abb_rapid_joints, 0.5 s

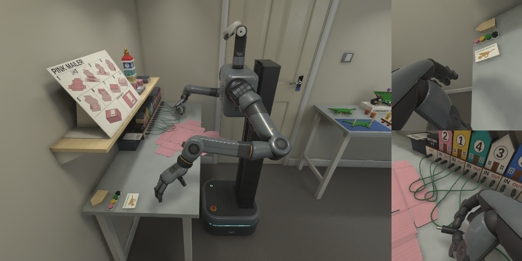R joints -19 41 12 115 75 -71 -6, 415 -349 42, -19 43 -88, 96 27 -8, 0, tips 16 33 107, 25 54 109, 6 44 64, -14 43 58. L joints -35 49 22 127 34 -65 37, 386 525 119, -1 1 -100, -88 -47 0, 96, tips 17 13 122, 29 -106 123, 6 -107 125, -18 -107 121. Torso joints 682. Base. Camera 277 1092 743, 1 -86 -51, -100 -1 0
T_ROB_R: MoveAbsJ [-18.5,40.5,12.3,114.8,74.8,-71.1,-5.9], vmax, fine, tool0;
T_ROB_R: g_MoveTo 0.0;
T_ROB_R: Set_thumb [16.4,33.0,107.4];
T_ROB_R: Set_index [24.6,54.1,109.0];
T_ROB_R: Set_middle [5.6,44.2,64.5];
T_ROB_R: Set_ring [-13.5,42.6,57.6];
T_ROB_L: MoveAbsJ [-35.4,49.0,22.4,127.0,34.3,-65.3,36.7], vmax, fine, tool0;
T_ROB_L: g_MoveTo 96.0;
T_ROB_L: Set_thumb [16.9,12.6,122.0];
T_ROB_L: Set_index [29.1,-106.0,123.5];
T_ROB_L: Set_middle [5.6,-106.9,124.6];
T_ROB_L: Set_ring [-18.0,-107.0,121.0];
Set_torso [681.8];
Set_base [0.0,0.0,0.0];

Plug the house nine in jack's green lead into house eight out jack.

T_ROB_R: MoveAbsJ [-21.8,36.7,15.7,117.3,61.8,-63.9,11.2], vmax, fine, tool0;
T_ROB_R: g_MoveTo 0.6;
T_ROB_R: Set_thumb [17.9,38.3,105.4];
T_ROB_R: Set_index [24.6,49.2,106.1];
T_ROB_R: Set_middle [5.6,44.9,64.0];
T_ROB_R: Set_ring [-13.4,42.5,57.5];
